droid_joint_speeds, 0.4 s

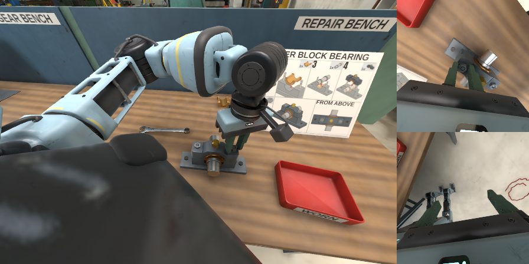R joints 45 115 18 124 130 -101 39, 310 -381 255, 0 0 -100, 0 -100 0, 110. L joints 128 41 -83 122 101 -97 -36, 413 151 106, 0 0 -100, -89 46 0, 24. Torso joints 362. Base. Head 46 47. Camera 185 58 403, 47 50 -73, 72 -69 0

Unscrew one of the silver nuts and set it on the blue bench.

[0.00, -0.01, -0.01, 0.01, -0.01, 0.00, 0.00, 0.00, -0.08, -0.01, 0.07, 0.00, -0.04, -0.06, -2.01, 0.78, 0.003, 0.000, 0.000, 0.000, 0.00, 0.00]
